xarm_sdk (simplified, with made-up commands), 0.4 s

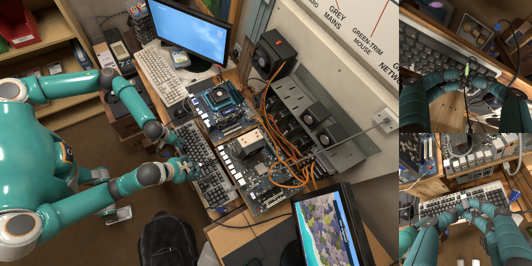R 601 -185 970, 64 9 -76, -4 -99 -15, 0, tips 0 -10 145, 12 13 146, -12 0 144. L 583 6 821, 37 7 -93, -54 83 -15, 18, tips 0 18 129, 12 -17 130, -12 -17 130. Base. Camera 531 -395 1776, 16 38 -91, 94 -34 2
right.set_servo_cartesian([600.8, -185.2, 970.0, -168.7, -39.1, -9.2])
right.set_gripper_position(0)
right.move_thumb(0.0, -10.0, 144.8)
right.move_index(11.5, 12.8, 145.9)
right.move_middle(-11.5, 0.0, 144.3)
left.set_servo_cartesian([582.6, 5.7, 820.7, -170.6, 20.2, -143.5])
left.set_gripper_position(121)
left.move_thumb(0.0, 18.2, 129.3)
left.move_index(11.5, -16.9, 130.5)
left.move_middle(-11.5, -16.9, 130.5)
base.move(0.0, 0.0, 0.0)

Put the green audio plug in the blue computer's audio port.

right.set_servo_cartesian([600.7, -185.1, 969.9, -168.7, -39.1, -9.2])
right.move_thumb(0.0, 8.7, 135.3)
right.move_index(11.5, -2.3, 139.8)
right.move_middle(-11.5, -9.2, 139.5)
left.set_servo_cartesian([583.5, 6.3, 817.6, -171.0, 20.2, -143.5])
left.set_gripper_position(119)
left.move_thumb(0.0, 18.2, 129.2)
left.move_index(11.5, -17.0, 130.4)
left.move_middle(-11.5, -17.0, 130.4)
